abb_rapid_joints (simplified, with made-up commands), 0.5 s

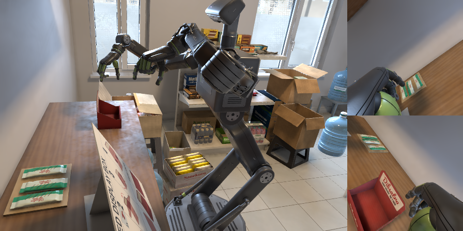R joints 56 52 -30 94 80 -82 -4, 533 -271 205, -1 14 -99, 82 57 7, 67, tips 15 -5 124, 18 100 125, 5 54 105, -12 60 109, -25 66 110. L joints 117 51 -78 138 74 -99 86, 391 158 331, 25 2 -97, -97 -5 -25, 49, tips 15 -4 124, 15 -91 125, 6 -43 74, -10 -40 66, -21 -39 59. Torso joints 442. Base. Camera 500 1037 597, -22 -88 -42, -97 21 7
T_ROB_R: MoveAbsJ [56.3,51.5,-29.7,94.3,80.4,-81.9,-4.5], v10, fine, tool0;
T_ROB_R: g_MoveTo 66.5;
T_ROB_R: Set_thumb [14.9,-4.6,124.4];
T_ROB_R: Set_index [17.6,99.9,125.3];
T_ROB_R: Set_middle [5.0,54.0,104.5];
T_ROB_R: Set_ring [-12.2,60.0,109.3];
T_ROB_R: Set_little [-24.5,66.2,109.8];
T_ROB_L: MoveAbsJ [116.9,50.8,-78.0,138.0,73.8,-99.0,86.4], v10, fine, tool0;
T_ROB_L: g_MoveTo 48.6;
T_ROB_L: Set_thumb [14.7,-3.5,124.3];
T_ROB_L: Set_index [14.7,-90.9,125.2];
T_ROB_L: Set_middle [6.0,-43.4,74.2];
T_ROB_L: Set_ring [-9.5,-39.8,65.6];
T_ROB_L: Set_little [-20.9,-39.3,59.2];
Set_torso [441.6];
Set_base [0.0,0.0,0.0];

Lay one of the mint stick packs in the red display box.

T_ROB_R: g_MoveTo 71.3;
T_ROB_R: Set_thumb [14.9,-12.1,122.6];
T_ROB_R: Set_index [15.8,104.6,124.5];
T_ROB_R: Set_middle [6.5,43.1,75.2];
T_ROB_R: Set_ring [-10.2,40.0,67.3];
T_ROB_R: Set_little [-21.6,39.4,60.9];
T_ROB_L: g_MoveTo 48.9;
T_ROB_L: Set_thumb [14.6,-3.3,124.3];
T_ROB_L: Set_index [14.8,-91.2,125.2];
T_ROB_L: Set_middle [5.7,-43.5,73.8];
T_ROB_L: Set_ring [-9.6,-40.3,65.2];
T_ROB_L: Set_little [-21.0,-39.3,58.8];
